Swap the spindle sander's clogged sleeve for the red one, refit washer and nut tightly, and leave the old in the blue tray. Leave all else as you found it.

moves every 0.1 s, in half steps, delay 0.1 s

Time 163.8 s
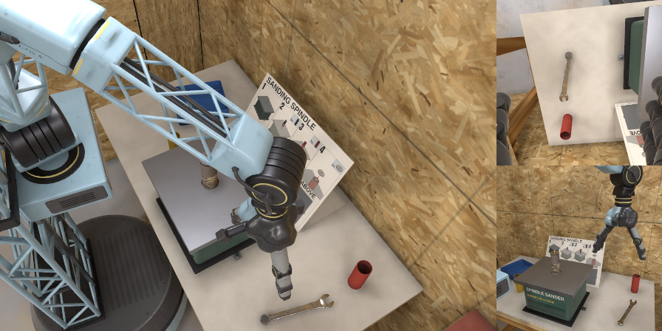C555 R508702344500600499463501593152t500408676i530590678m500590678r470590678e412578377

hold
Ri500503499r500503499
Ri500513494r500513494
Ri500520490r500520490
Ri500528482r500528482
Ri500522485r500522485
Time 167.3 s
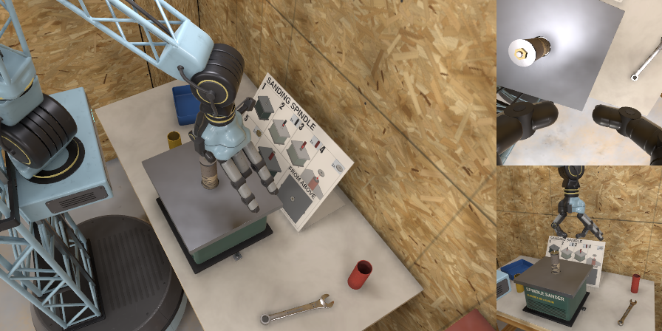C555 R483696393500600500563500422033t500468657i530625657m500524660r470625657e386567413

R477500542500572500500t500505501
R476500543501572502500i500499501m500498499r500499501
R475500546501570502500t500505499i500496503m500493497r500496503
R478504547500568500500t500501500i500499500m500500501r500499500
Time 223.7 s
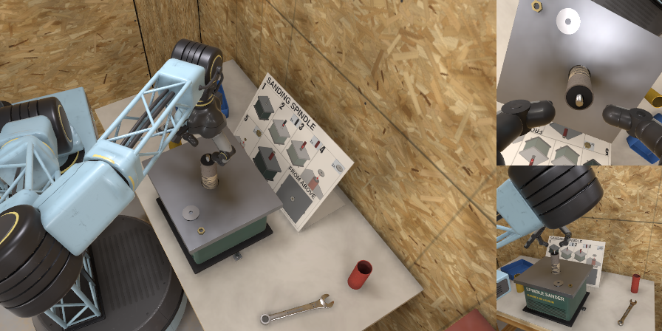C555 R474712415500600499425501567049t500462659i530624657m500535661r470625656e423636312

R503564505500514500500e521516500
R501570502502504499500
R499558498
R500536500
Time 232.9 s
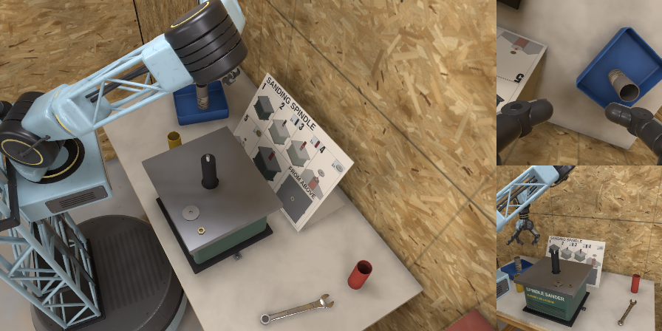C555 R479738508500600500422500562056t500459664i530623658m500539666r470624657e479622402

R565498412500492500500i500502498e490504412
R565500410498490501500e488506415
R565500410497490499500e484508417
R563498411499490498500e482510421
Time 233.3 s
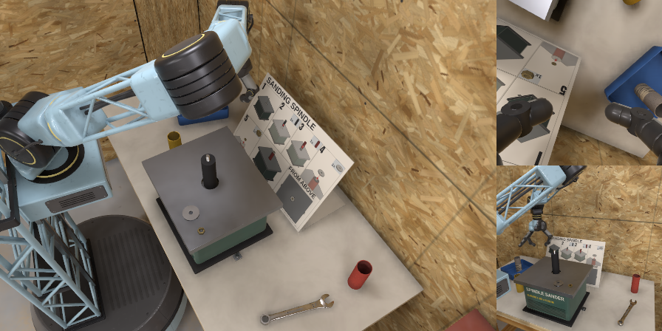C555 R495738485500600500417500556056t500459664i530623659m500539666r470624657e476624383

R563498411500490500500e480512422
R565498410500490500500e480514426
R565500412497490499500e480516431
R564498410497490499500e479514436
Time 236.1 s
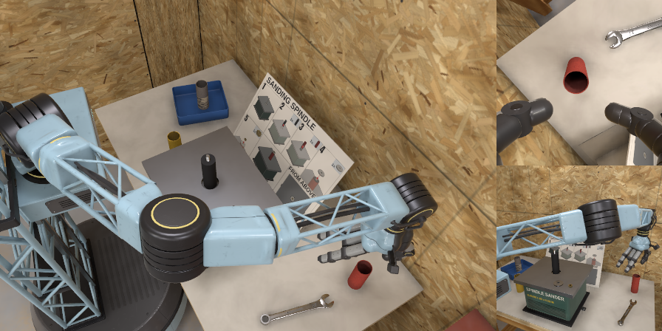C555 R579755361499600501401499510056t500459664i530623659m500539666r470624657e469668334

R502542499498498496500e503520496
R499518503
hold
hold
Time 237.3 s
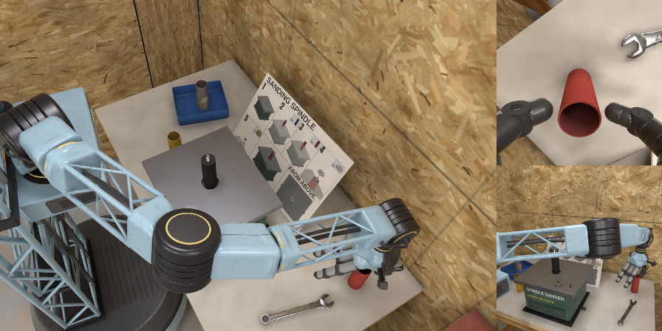C555 R579776362500600500400500509056t500459664i530623659m500539666r470624657e471678334

hold
R500500500
hold
Rt500502497i500502498m500498497
Rt500505494m500495494
Rt500505494
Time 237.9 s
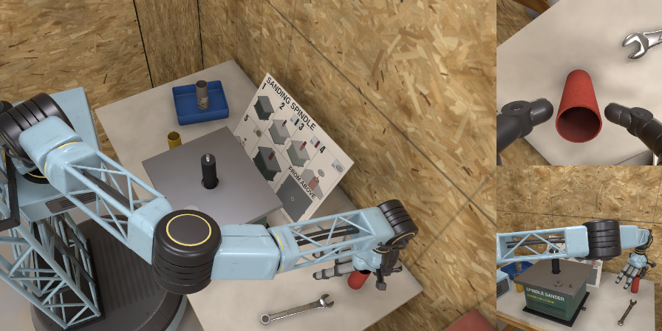C555 R579777362500600500400500509052t500461662i530623659m500536663r470624657e471679334

Rm500496497
Rm500496499
Rt500501500m500495500
Rt500502501m500495500
Rm500495500
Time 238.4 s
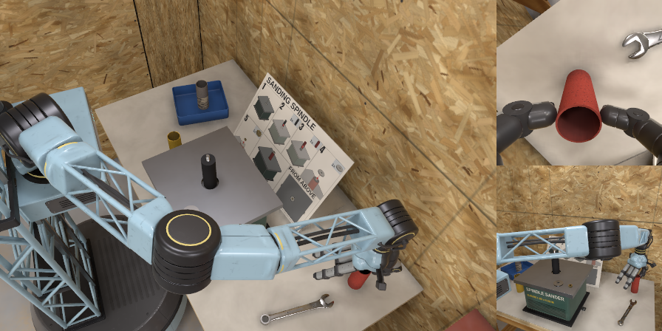C555 R579777362500600500400500509042t500465657i530622659m500530660r470624657e471679333

Rt500503501m500495500
Rt500503500i500502498m500498499
Rt500505499i500500499m500496498r500496503
Rt500506497i500496503m500493496r500493506
Rt500506498i500493506m500492496r500492506
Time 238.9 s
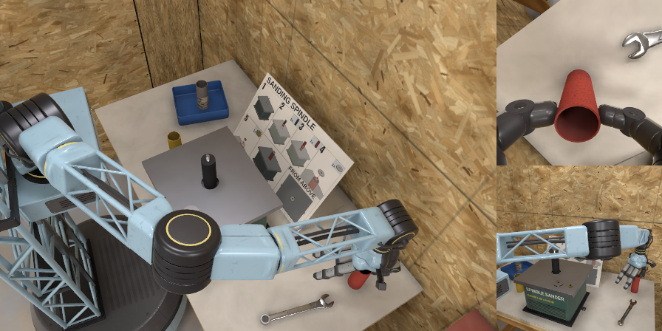C555 R579777362500600500400500509038t500467658i530620661m500528660r470623658e471679333

Rt500506498i500493505m500491497r500492506
Ri500495504r500492506
Ri500496503r500492505
Ri500494504r500492505
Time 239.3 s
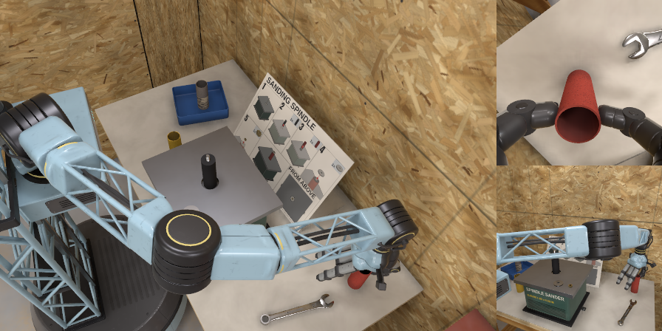C555 R579777362500600500400500509036t500468658i530611668m500528660r470613666e471679333

R500496500i500497502r500492505
R500484500r500493504
R500468500i500499501r500493504
R496442502i500498501r500493504
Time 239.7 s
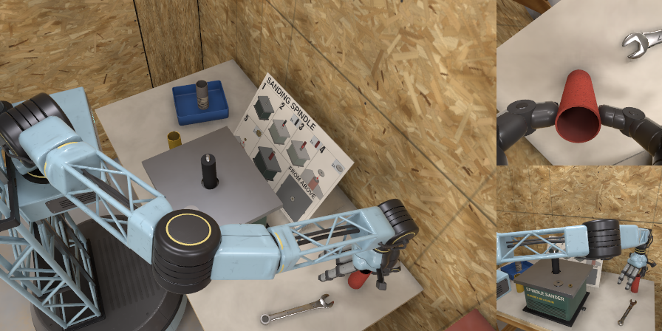C555 R579774362500600500400500509036t500468658i530608670m500528660r470604671e470677333

R493420504500496500500e488458495
R480406509500494500500i500499500r500494503e480450488
R466408517501492502500i500498501e473444485
R447416524501490502500i500497502r500496502e463438479
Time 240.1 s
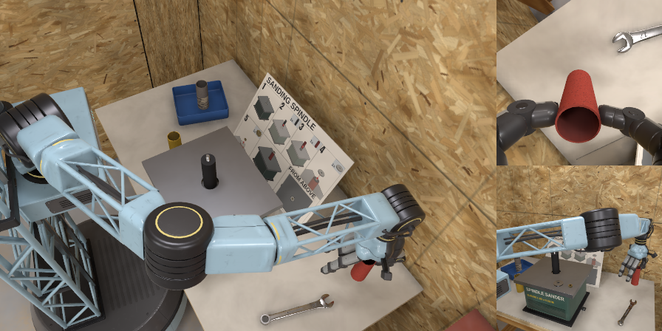C555 R576757364501600500400501506036t500468658i530605672m500528660r470597675e466665331

R431428533501488502500i500495502e456442474
R422438536501488502500e452446471
R418444538501488502500e451450472
R417446541501488502500i500496502e451450477
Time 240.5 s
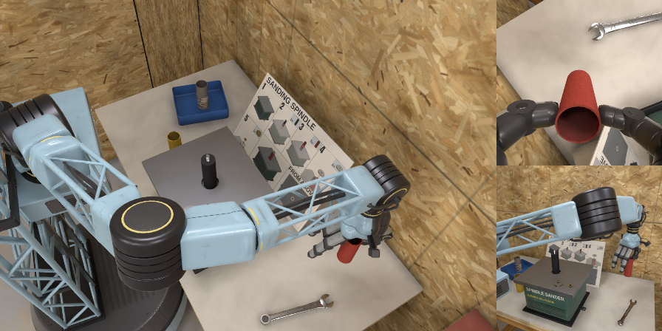C555 R559741372501600500400501496036t500468658i530600674m500528660r470594676e455653325

R416446542501486502500i500495502m500492497e453454480
R416444542501486502500e452454483
R415446540500486504500e454456487
R416446539500486504500e455458488
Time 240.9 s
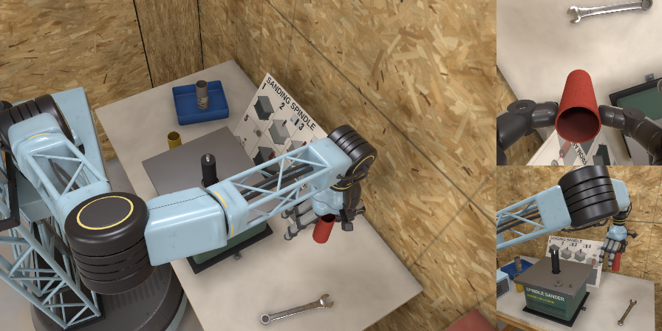C555 R541729381501600499401501486036t500468658i530595676m500528660r470594676e444642322

R417446541502486504500e455460488
R417446541502486504500e454460491
R417444541501484502500e453460494
R416444542501484502500e453464494
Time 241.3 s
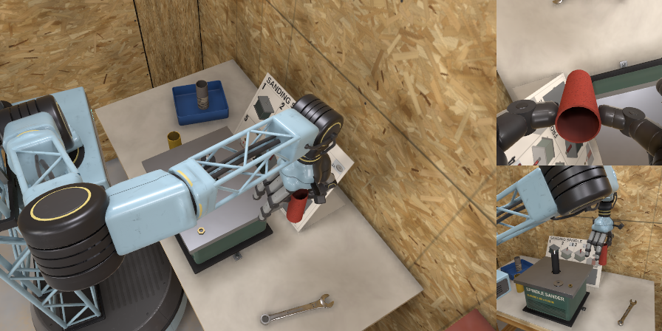C555 R526719389501600499403501477036t500468658i530595676m500528660r470594676e433633320

R415446540502486504500
R417446541502486504500
R417446541502486504500
R417446541501486502500e460472497
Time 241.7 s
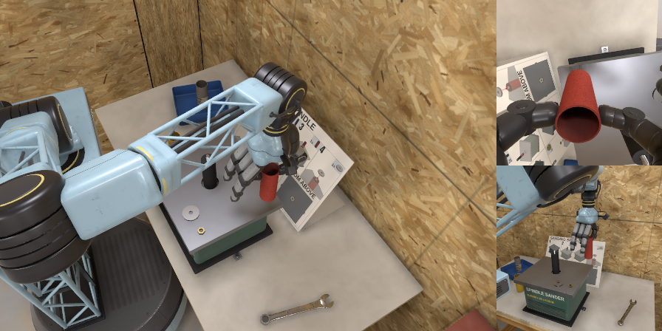C555 R508707398501600499406501467036t500468658i530595676m500528660r470594676e423624320

R417446541501486502500e462476498
R417444541502488504500e462476501
R416446539502490504500e462478502
R421450539501490502500
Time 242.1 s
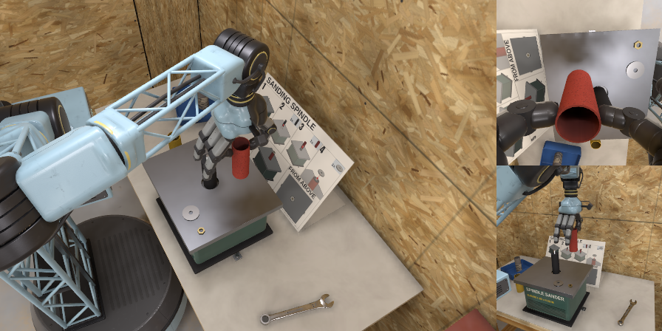C555 R491695407501600500409501458036t500468658i530595676m500528660r470594676e414618320

R428456535501490502500e487502493
R445474528e513530482
R462498518502496504500e518530483
R476522511502496504500e513520491
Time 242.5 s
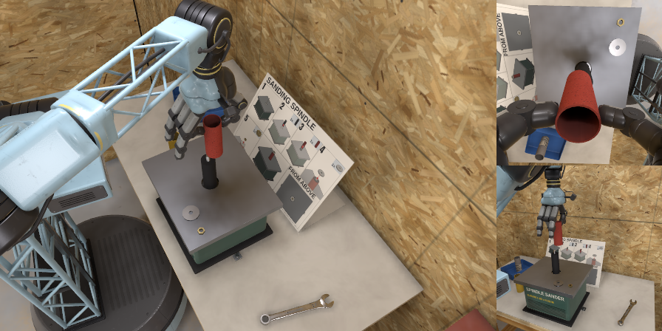C555 R477688414501600500412501453036t500468658i530595676m500528660r470594676e413621318

R484538509499496503500
R493538504501498502500
R499526503
R500512500
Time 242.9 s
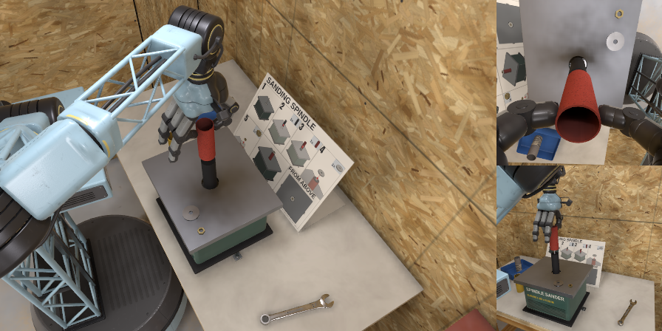C555 R474695416500600500413500451036t500468658i530595676m500528660r470594676e415623317

R500504500
hold
hold
hold
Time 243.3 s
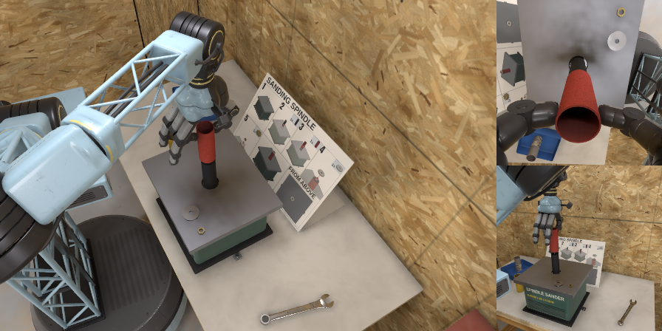C555 R474696416500600500413500451036t500468658i530595676m500528660r470594676e415624317

R501502502
R501504502
R499506503
R499506503
R501506502
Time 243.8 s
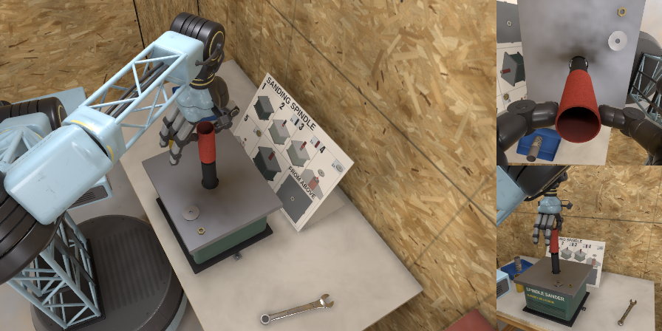C555 R474697416500600500413500451036t500468658i530595676m500528660r470594676e415624317

R501506502
R500508500
R500508500
R500508500
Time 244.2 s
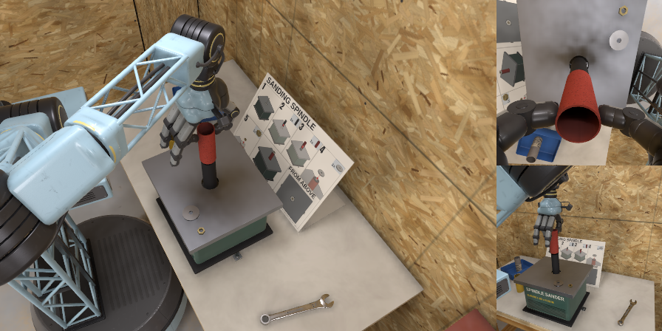C555 R474699416500600500413500451036t500468658i530595676m500528660r470594676e416624317

R500510500
R500510500
R500508500
hold
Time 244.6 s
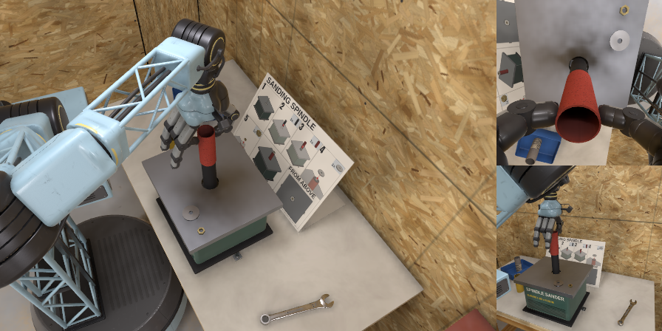C555 R474701416500600500413500451036t500468658i530595676m500528660r470594676e417625316

R498502501
hold
R500500500
R500504500
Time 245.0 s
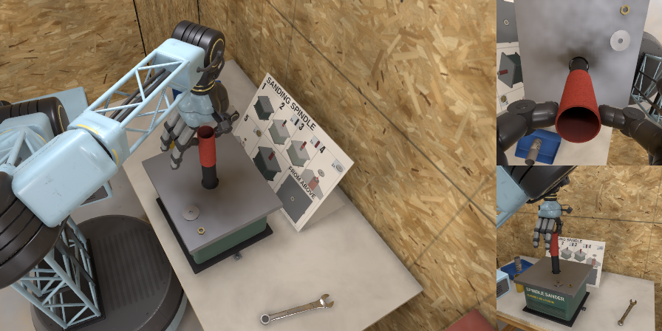C555 R474701416500600500413500451036t500468658i530595676m500528660r470594676e417625316

R500522500
R500542500
R500558500
R500566500
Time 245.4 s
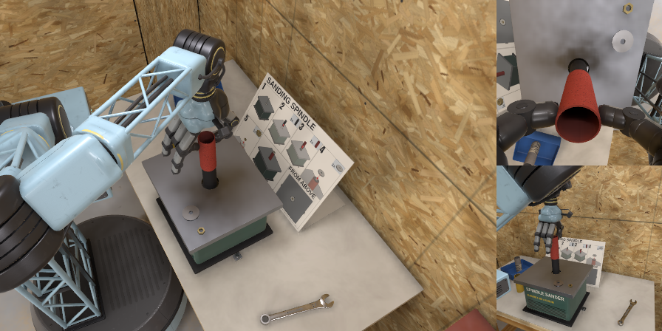C555 R474709416500600500413500451036t500468658i530595676m500528660r470594676e419627316

R500568500
R500566500
R500556500
R500546500
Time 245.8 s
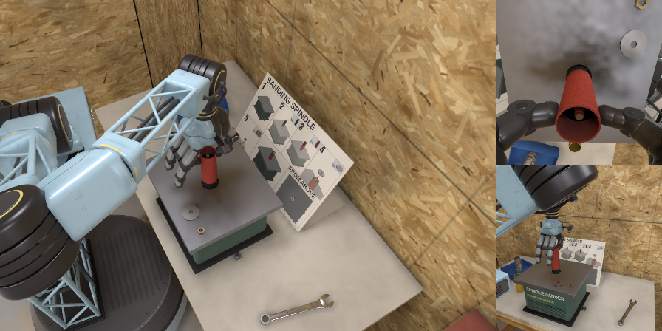C555 R474724416499600500413500451036t500468658i530595676m500528660r470594676e423631315

R500532500
R500520500
R498508501
R500502500499500498500
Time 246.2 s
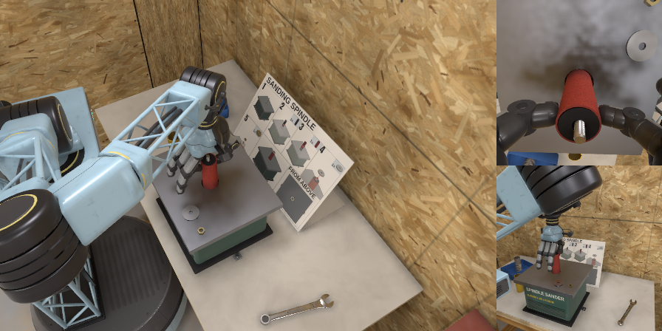C555 R474729416500600500413500451036t500468658i530595676m500528660r470594676e425633315

R500500500
hold
Re503512496
Re508528489
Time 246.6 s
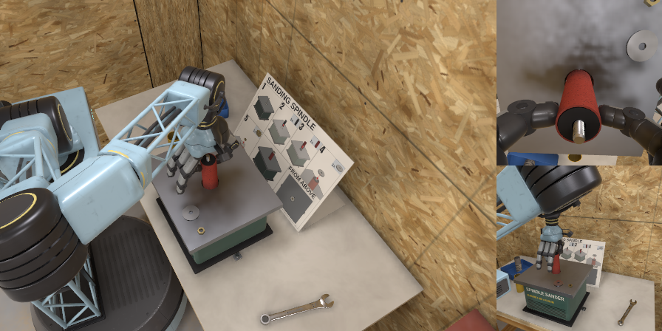C555 R474729416500600500413500451036t500468658i530595676m500528660r470594676e425633315

Re515540485
Re516544484
Re517546486
Re517548486
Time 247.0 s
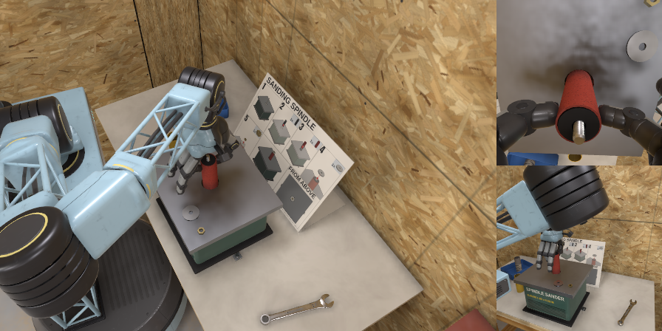C555 R474729416500600500413500451036t500468658i530595676m500528660r470594676e428642312

Re518548488
Re517546489
Re518546490
Re518548492
